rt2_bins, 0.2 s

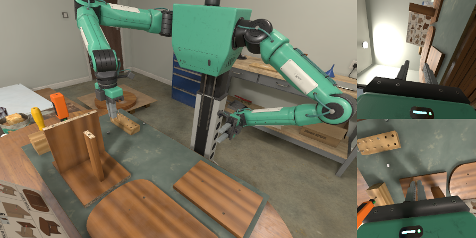R 598 -89 387, -2 0 -100, 8 100 0, 6. L 330 267 304, 100 -9 0, 0 -1 -100, 40. Base. Camera 970 473 772, -71 -47 -53, -59 81 6

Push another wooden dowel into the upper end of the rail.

0 156 143 146 128 128 128 255 128 128 128 128 128 128 163 128 128 128
